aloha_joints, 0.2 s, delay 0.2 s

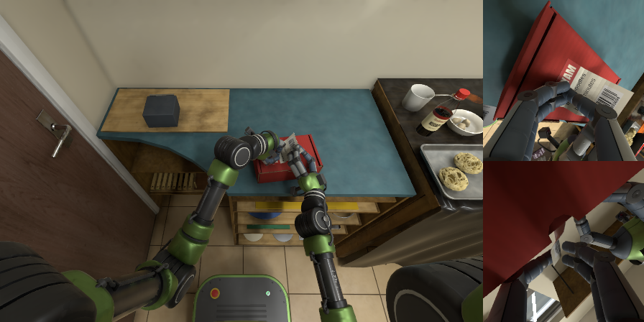R joints -7 -27 121 -62 -25 4, 522 -180 125, 92 32 24, -39 79 48, 5, tips 0 -17 144, 12 7 145, -12 4 145. L joints -30 8 114 27 -58 153, 528 -114 85, 29 -38 -88, 49 -73 48, 0, tips 0 7 144, 12 1 144, -12 0 144. Torso joints 585. Base. Head 0 57. Camera 100 1 717, 54 0 -84, 0 -100 0
[-0.521, 0.140, 1.981, 0.476, -1.013, 2.676, 0.00, 0.000, 0.007, 0.144, 0.012, 0.001, 0.144, -0.012, 0.000, 0.144, -0.120, -0.464, 2.117, -1.081, -0.439, 0.071, 0.04, 0.000, -0.017, 0.144, 0.012, 0.007, 0.145, -0.012, 0.004, 0.145, 0.585, 0.000, 0.000, 0.000, -0.001, 1.000]

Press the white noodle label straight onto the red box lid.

[-0.521, 0.138, 1.964, 0.478, -1.004, 2.669, 0.00, 0.000, 0.004, 0.144, 0.012, -0.003, 0.146, -0.012, -0.004, 0.146, -0.048, -0.461, 2.142, -0.831, -0.411, -0.071, 0.27, 0.000, -0.030, 0.145, 0.012, 0.019, 0.146, -0.012, 0.019, 0.146, 0.585, 0.000, 0.000, 0.000, -0.001, 1.000]
